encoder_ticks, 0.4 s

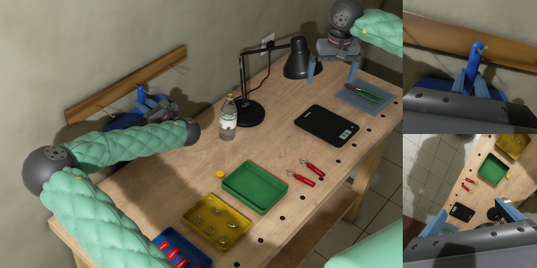R joints 111 31 -94 85 -73 98 -126, 855 -111 455, 0 0 -100, 0 100 0, 110. L joints 104 47 -124 98 7 -92 -65, 956 459 290, 71 71 1, 71 -71 0, 22. Torso joints 750. Camera -235 324 1259, 73 -4 -68, -4 -100 2
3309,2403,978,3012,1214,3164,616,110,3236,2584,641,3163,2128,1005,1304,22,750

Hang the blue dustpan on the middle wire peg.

3309,2403,978,3012,1214,3164,615,110,3235,2583,641,3162,2127,1005,1304,46,750
